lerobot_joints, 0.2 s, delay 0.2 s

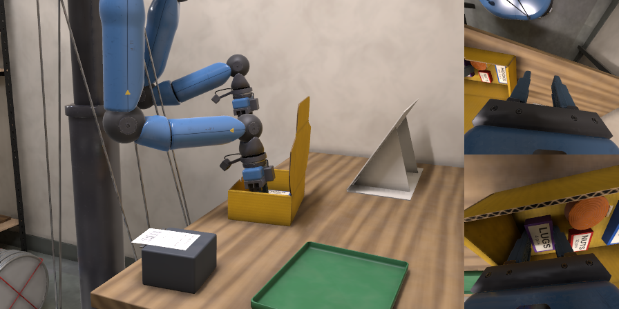R joints -31 -10 101 -8 -82 39, 376 -74 20, 20 -3 -98, 14 99 0, 44. L joints 7 -26 139 2 -104 -14, 300 233 163, 17 -2 -98, 14 99 1, 44. Torso joints 770. Base. Camera 464 -1290 454, -14 96 -23, 99 14 1
{"right_j1.pos": -30.6, "right_j2.pos": -10.0, "right_j3.pos": 101.1, "right_j4.pos": -7.6, "right_j5.pos": -81.9, "right_j6.pos": 39.1, "right_grip.pos": 47, "left_j1.pos": 6.9, "left_j2.pos": -25.6, "left_j3.pos": 139.1, "left_j4.pos": 2.4, "left_j5.pos": -103.6, "left_j6.pos": -14.2, "left_grip.pos": 46, "t1.pos": 769.6, "forward.pos": 0.0, "left.pos": 0.0, "turn_left.pos": 0.0}

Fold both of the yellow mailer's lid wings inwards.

{"right_j1.pos": -30.6, "right_j2.pos": -10.1, "right_j3.pos": 101.4, "right_j4.pos": -7.5, "right_j5.pos": -82.1, "right_j6.pos": 39.0, "right_grip.pos": 63, "left_j1.pos": 6.9, "left_j2.pos": -25.6, "left_j3.pos": 139.1, "left_j4.pos": 2.4, "left_j5.pos": -103.6, "left_j6.pos": -14.2, "left_grip.pos": 46, "t1.pos": 769.6, "forward.pos": 0.1, "left.pos": -0.1, "turn_left.pos": 0.0}
